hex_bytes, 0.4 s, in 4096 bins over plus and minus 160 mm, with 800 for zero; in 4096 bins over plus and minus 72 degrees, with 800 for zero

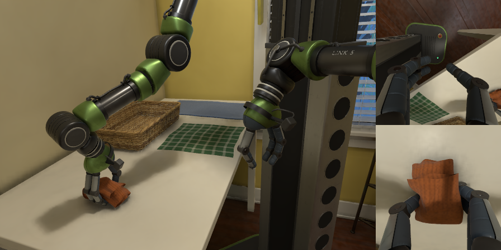R -258 423 613, 0 100 0, -45 0 -89, 31, tips 0 -24 146, 12 24 147, -12 24 147. L 155 304 546, 2 100 2, -91 2 -41, 30, tips 0 24 145, 12 -23 147, -12 -23 147. Base. Camera 1220, -2 35 94, 100 7 0

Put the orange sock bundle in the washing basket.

800800800800800800E0A8008597E08007BE7EB8007DF7E9800800800800800800C27800800800800800800800800800800800800
